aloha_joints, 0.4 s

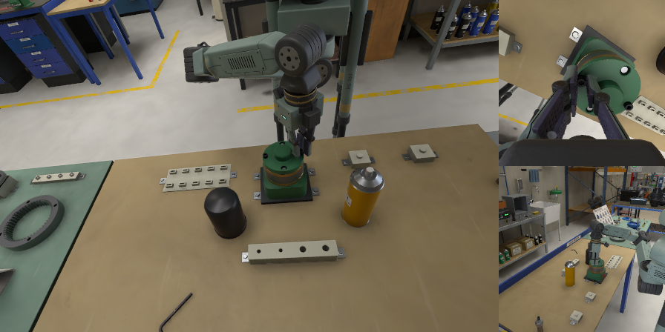R joints 63 106 -61 118 -61 107 -160, 589 1 143, 0 0 -100, 69 -72 0, 12. Torso joints 556. Base. Camera 1030 45 600, -61 -26 -75, -22 96 -15
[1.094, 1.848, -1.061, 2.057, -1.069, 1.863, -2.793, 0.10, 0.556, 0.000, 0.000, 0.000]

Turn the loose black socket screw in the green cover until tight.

[1.138, 1.931, -1.097, 2.056, -1.021, 1.789, -2.436, 0.07, 0.554, 0.000, 0.000, 0.000]
